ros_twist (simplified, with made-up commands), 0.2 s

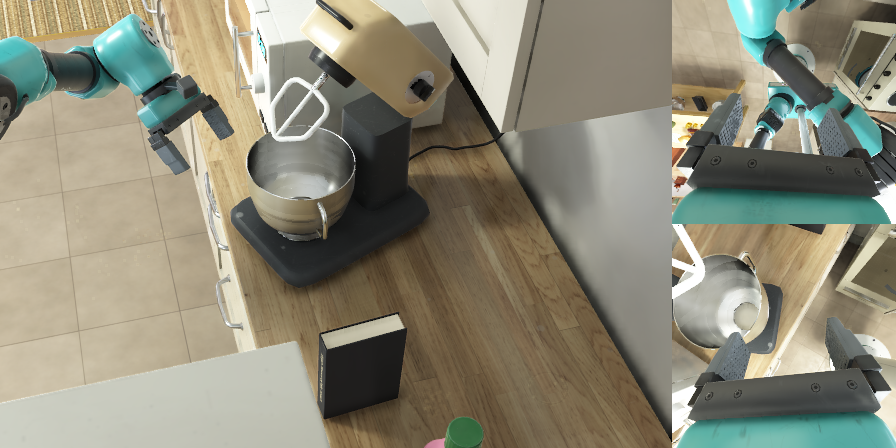R 604 82 1077, 39 -59 -71, -84 -54 0, 94. L 427 137 1401, 0 0 -100, -16 -99 0, 94. Camera 385 -1032 2096, 26 63 -73, 94 -35 3

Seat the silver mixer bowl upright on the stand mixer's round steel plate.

finished: true
